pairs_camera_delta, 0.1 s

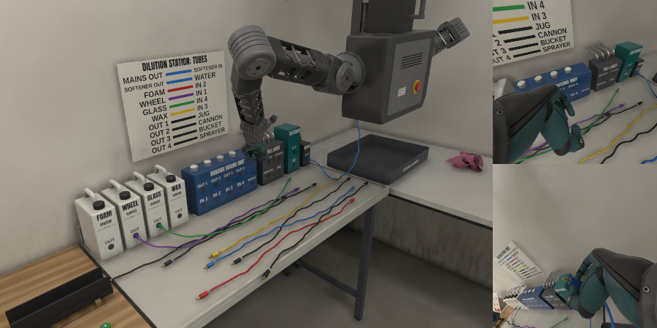R 541 -373 1822, -66 61 -43, -69 -26 68, 2, tips 20 36 105, 19 59 108, 6 46 62, -10 43 55. L 63 -8 1377, 46 76 47, 59 13 -80, 10, tips 17 -29 106, 18 -65 108, 7 -44 74, -10 -40 66. Base. Camera 789, -3 -92 -39

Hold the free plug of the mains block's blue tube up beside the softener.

R: position x=+0 y=+1 z=-1 rotation rx=+0.0 ry=+0.0 rz=-0.1 grip=-2 thumb thumb_x=+0 thumb_y=+8 thumb_z=-4 index index_x=+2 index_y=-9 index_z=-5 middle middle_x=+0 middle_y=+0 middle_z=+0 | L: position x=+0 y=+0 z=-1 rotation rx=-0.1 ry=+0.0 rz=+0.0 grip=-1 thumb thumb_x=+0 thumb_y=+0 thumb_z=+0 middle middle_x=+0 middle_y=+0 middle_z=+0 ring ring_x=+0 ring_y=+0 ring_z=+0 | base forward=+0 left=-47 turn_left=+0.0
